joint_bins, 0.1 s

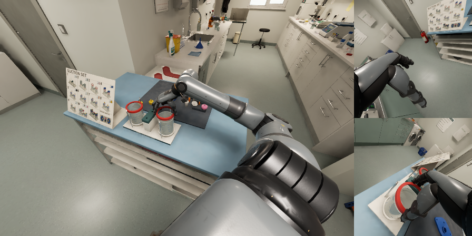R joints 10 64 -5 116 78 -68 -14, 544 -308 170, 3 2 -100, 73 68 3, 92, tips 16 -7 123, 29 101 125, 6 101 125, -14 43 56. L joints -25 71 65 127 90 -97 16, 371 481 398, 0 0 -100, -100 0 0, 96, tips 17 13 122, 29 -106 123, 6 -107 125, -18 -107 121. Torso joints 726. Base. Head -38 45. Camera 114 -50 623, 56 -44 -71, -62 -79 0

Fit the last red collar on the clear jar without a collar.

128 127 127 126 129 128 127 204 128 128 128 128 128 128 128 128 128 128 128 128 128 128 128 128 128 128 128 255 128 128 128 128 128 128 128 128 128 128 128 128 128 128 128 128 128 128
